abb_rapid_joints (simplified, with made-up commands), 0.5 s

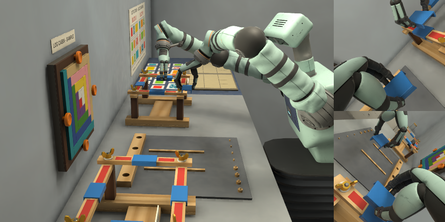R joints 103 54 -46 55 154 -122 -13, 626 -196 225, 0 0 -100, 2 100 0, 32, tips 13 18 105, 18 62 105, 3 63 105. L joints 147 39 -100 95 119 -84 110, 530 -45 224, 1 0 -100, -100 2 -1, 32, tips 12 -15 104, 18 -60 105, 3 -61 105. Torso joints 132. Base. Camera 504 1374 625, 7 -94 -33, -100 -7 0
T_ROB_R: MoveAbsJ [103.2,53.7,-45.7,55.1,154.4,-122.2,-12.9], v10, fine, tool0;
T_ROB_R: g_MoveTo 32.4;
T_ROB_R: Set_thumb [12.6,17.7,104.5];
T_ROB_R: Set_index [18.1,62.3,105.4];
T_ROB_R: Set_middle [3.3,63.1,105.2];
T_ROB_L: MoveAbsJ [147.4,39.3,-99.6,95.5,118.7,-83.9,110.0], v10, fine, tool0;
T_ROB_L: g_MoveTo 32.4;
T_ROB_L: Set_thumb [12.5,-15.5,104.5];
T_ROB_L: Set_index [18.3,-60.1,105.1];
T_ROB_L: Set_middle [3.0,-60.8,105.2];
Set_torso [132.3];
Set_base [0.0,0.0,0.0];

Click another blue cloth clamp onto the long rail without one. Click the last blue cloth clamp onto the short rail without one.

T_ROB_R: MoveAbsJ [103.3,53.5,-45.8,55.1,154.3,-122.1,-12.8], v300, fine, tool0;
T_ROB_R: g_MoveTo 17.5;
T_ROB_R: Set_thumb [14.8,41.2,97.5];
T_ROB_R: Set_index [17.4,45.2,101.3];
T_ROB_R: Set_middle [3.4,54.9,103.1];
T_ROB_L: MoveAbsJ [147.3,39.5,-99.6,95.7,118.6,-83.8,110.0], v300, fine, tool0;
T_ROB_L: g_MoveTo 17.7;
T_ROB_L: Set_thumb [14.6,-38.8,98.2];
T_ROB_L: Set_index [17.4,-44.8,101.1];
T_ROB_L: Set_middle [3.2,-52.5,102.9];
Set_base [14.6,-148.9,0.2];
